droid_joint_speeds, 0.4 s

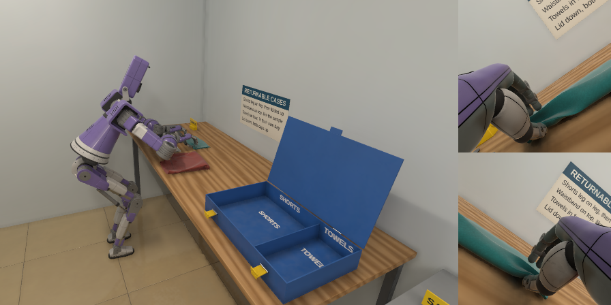R joints 82 46 -81 125 -23 -75 87, 560 -97 29, 66 1 -75, 75 5 66, 21, tips 15 29 124, 21 65 125, 4 64 125, -13 65 121. L joints 78 43 -76 125 -25 -79 83, 556 94 29, 66 2 -75, -75 1 -66, 21, tips 15 -29 125, 21 -64 125, 4 -64 126, -13 -65 121. Torso joints 319. Base. Camera -196 -2007 789, 45 81 -37, 88 -47 6

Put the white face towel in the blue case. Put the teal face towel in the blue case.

[0.02, 0.05, -0.04, 0.17, 0.10, -0.13, -0.04, 0.69, 0.000, -0.010, 0.000, 0.000, 0.010, 0.000, 0.000, 0.011, 0.000, 0.000, 0.010, 0.000, -0.03, 0.02, 0.01, 0.16, 0.06, -0.13, -0.07, 0.68, 0.000, 0.010, 0.000, 0.000, -0.011, 0.000, 0.000, -0.011, -0.001, 0.000, -0.010, 0.000, 0.002, 0.000, 0.000, 0.000]
